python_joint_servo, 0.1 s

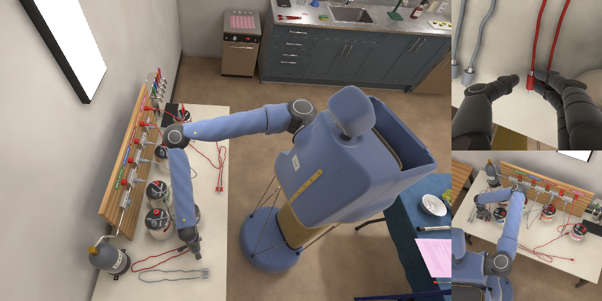R joints 87 10 -126 95 -54 -6 -107, 661 41 31, -1 1 -100, 18 -98 -1, 27, tips 0 -26 176, 15 24 178, -15 24 178. Torso joints 814. Base. Camera 657 349 1460, -21 -53 -82, -95 29 6
arm.servo_j([1.510, 0.177, -2.194, 1.664, -0.939, -0.105, -1.859])
arm.gripper.move(0.027)
arm.move_thumb(0.000, -0.026, 0.176)
arm.move_index(0.015, 0.024, 0.178)
arm.move_middle(-0.015, 0.024, 0.178)
torso.move(0.814)
base.move(0.000, 0.000, 0.000)

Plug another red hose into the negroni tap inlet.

arm.servo_j([1.491, 0.185, -2.189, 1.653, -0.938, -0.120, -1.874])
arm.move_thumb(0.000, -0.025, 0.176)
arm.move_index(0.015, 0.025, 0.178)
arm.move_middle(-0.015, 0.025, 0.178)
